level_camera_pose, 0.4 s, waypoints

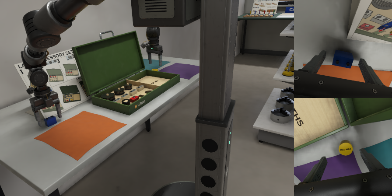R 25 447 1561, 0 100 -1, -70 1 71, 86. L -486 503 946, 0 100 0, 67 0 74, 85. Base. Camera 530, -3 41 91, 100 7 0
R506612640500600499430501571086 L379626486500600500567500574085 B500500500

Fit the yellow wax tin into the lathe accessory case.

R505626642500600500430500571086
